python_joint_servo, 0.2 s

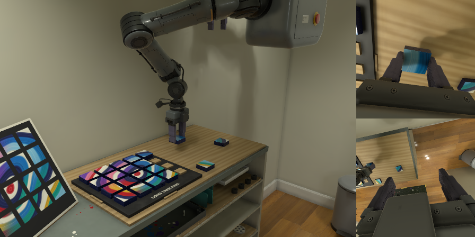R joints 138 33 -116 119 -73 35 172, 407 -157 508, 0 0 -100, 0 -100 0, 94. L joints 71 44 -119 111 -54 -27 -27, 318 222 76, 0 0 -100, 3 -100 0, 49. Torso joints 736. Base. Camera -545 1195 577, 63 -71 -31, -75 -66 1
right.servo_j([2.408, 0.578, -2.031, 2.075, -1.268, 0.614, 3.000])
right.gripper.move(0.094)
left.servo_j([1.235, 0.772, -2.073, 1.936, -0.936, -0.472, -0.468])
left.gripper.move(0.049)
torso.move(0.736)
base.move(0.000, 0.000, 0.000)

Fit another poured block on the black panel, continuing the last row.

right.servo_j([2.407, 0.577, -2.031, 2.076, -1.268, 0.614, 3.001])
left.servo_j([1.267, 0.944, -2.106, 1.985, -0.889, -0.456, -0.619])
left.gripper.move(0.040)
